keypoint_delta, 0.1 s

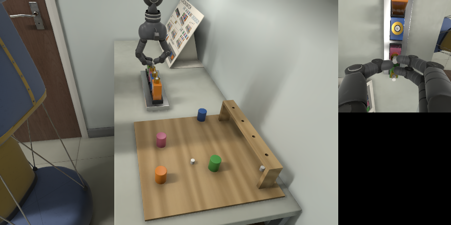R -49 420 869, 0 100 -1, -98 0 -18, 2, tips 0 -14 158, 15 13 161, -15 8 159. Base. Camera 531, 3 62 78, 100 -5 0

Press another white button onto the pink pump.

R499504499497500499505500501t500502499i500496498m500500500 B500500500
